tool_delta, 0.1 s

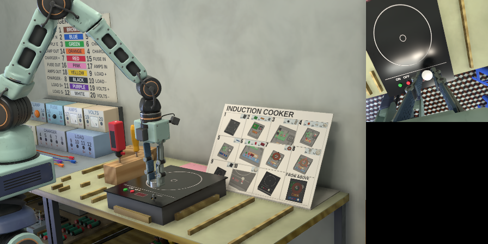R -116 499 1521, 0 100 0, 72 0 -69, 30. Base. Camera 613, -1 21 98, 100 7 0

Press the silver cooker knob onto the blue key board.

R477514507499500498491 B500500500
